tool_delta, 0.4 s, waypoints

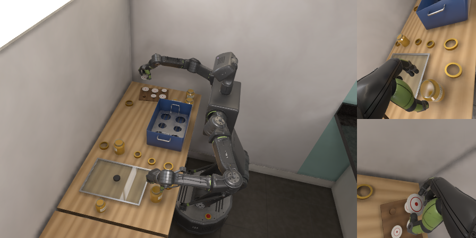R -149 1160 1687, 1 100 0, -73 0 68, 30, tips 15 16 108, 16 78 109, 6 44 65, -11 42 57, -22 41 52. L -4 1209 806, 1 100 0, 53 -1 -85, 71, tips 15 -4 125, 23 -89 126, 6 -90 126, -10 -40 66, -22 -39 59. Base. Camera 1348, 6 68 73, 100 -9 0

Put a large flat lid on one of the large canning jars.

R498503501500500500485t500503499i500497499m500500500r500500500l500500500 L501497499500500500499t500500500i500500500m500500500r500500500l501500500 B485526500
